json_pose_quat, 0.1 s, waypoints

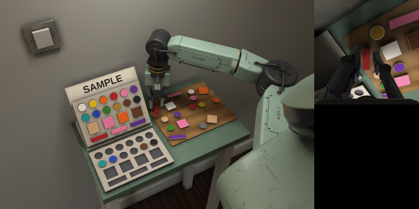R 746 -33 43, -1 5 -100, -53 -85 -4, 24. Base. Camera 63 354 833, 61 -35 -72, -51 -86 -1
{"arm": {"position": [0.746, -0.033, 0.043], "rotation": [0.024, -0.962, 0.273, 0.010], "gripper": 0.024}, "base": [0.000, 0.000, 0.000]}

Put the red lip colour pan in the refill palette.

{"arm": {"position": [0.746, -0.033, 0.044], "rotation": [0.024, -0.960, 0.277, 0.007]}}
